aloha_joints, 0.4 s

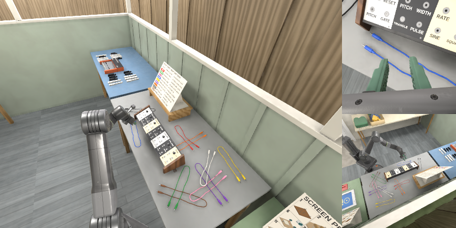R joints -36 50 72 -31 34 -109, 693 318 127, 54 4 -84, -17 -97 -15, 32. Torso joints 461. Base. Camera -45 -315 1012, 70 30 -65, 41 -91 2
[-0.635, 0.865, 1.254, -0.543, 0.590, -1.904, 0.29, 0.461, 0.000, 0.000, 0.000]

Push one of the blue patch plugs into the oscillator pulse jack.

[-0.658, 1.018, 1.171, -0.693, 0.366, -2.152, 0.29, 0.461, 0.000, 0.000, 0.000]
